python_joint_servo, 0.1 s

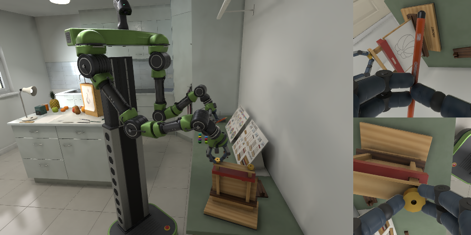R joints -20 31 78 22 -69 168, 649 59 1125, -8 21 -97, -81 -58 -6, 16, tips 0 -17 144, 12 15 146, -12 17 146. L joints 25 -8 137 0 -95 -99, 468 301 1193, 58 -43 -69, 10 88 -47, 0, tips 0 7 128, 12 -7 130, -12 -7 130. Torso joints 829. Base. Camera 1092 -660 1618, -67 67 -32, 72 70 -3
right.servo_j([-0.349, 0.533, 1.359, 0.377, -1.199, 2.932])
right.gripper.move(0.016)
right.move_thumb(0.000, -0.017, 0.144)
right.move_index(0.012, 0.015, 0.146)
right.move_middle(-0.012, 0.017, 0.146)
left.servo_j([0.432, -0.143, 2.398, 0.002, -1.661, -1.725])
left.gripper.move(0.000)
left.move_thumb(0.000, 0.007, 0.128)
left.move_index(0.012, -0.007, 0.130)
left.move_middle(-0.012, -0.007, 0.130)
torso.move(0.829)
base.move(0.000, 0.000, 0.000)

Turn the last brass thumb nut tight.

right.servo_j([-0.349, 0.532, 1.364, 0.378, -1.197, 2.925])
right.gripper.move(0.001)
right.move_thumb(0.000, 0.001, 0.136)
right.move_index(0.012, 0.001, 0.140)
right.move_middle(-0.012, 0.002, 0.140)
left.move_thumb(0.000, -0.001, 0.125)
left.move_index(0.012, 0.011, 0.112)
left.move_middle(-0.012, 0.011, 0.112)
